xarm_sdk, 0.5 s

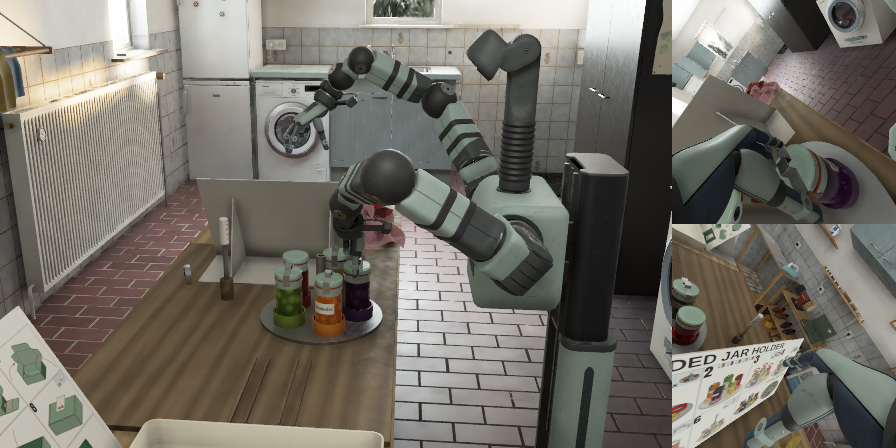R 525 -351 342, 0 0 -100, 90 43 0, 81, tips 13 -11 103, 20 89 104, 5 90 105, -8 33 56. L 375 -54 142, -2 -2 -100, 1 100 -2, 57, tips 12 8 104, 12 -86 105, 5 -36 60, -8 -34 54. Base. Camera 277 1408 720, 9 -95 -31, -100 -10 0
right.set_servo_cartesian([524.9, -351.0, 341.6, 179.9, 0.1, 115.4])
right.set_gripper_position(850)
right.move_thumb(12.6, -10.6, 103.2)
right.move_index(19.8, 88.9, 104.3)
right.move_middle(5.2, 89.6, 105.3)
right.move_ring(-8.4, 33.2, 56.0)
left.set_servo_cartesian([375.4, -54.4, 141.9, -179.0, -0.9, 179.5])
left.set_gripper_position(597)
left.move_thumb(12.1, 8.2, 103.9)
left.move_index(12.4, -85.7, 104.9)
left.move_middle(5.1, -36.4, 60.1)
left.move_ring(-8.2, -33.6, 53.7)
base.move(0.0, 0.0, 0.0)

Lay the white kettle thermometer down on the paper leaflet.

right.set_servo_cartesian([524.9, -350.9, 341.6, 179.9, 0.2, 115.4])
right.set_gripper_position(794)
right.move_thumb(12.6, -3.6, 104.2)
right.move_index(19.8, 78.9, 105.3)
right.move_middle(5.2, 82.6, 105.3)
right.move_ring(-8.4, 33.2, 55.9)
left.set_servo_cartesian([375.6, -53.6, 155.3, -179.0, -0.8, 179.5])
left.set_gripper_position(583)
left.move_thumb(12.2, 7.6, 104.4)
left.move_index(12.4, -85.1, 105.2)
left.move_middle(5.1, -36.4, 61.7)
left.move_ring(-8.2, -33.8, 55.1)
base.move(0.0, -0.2, 0.0)
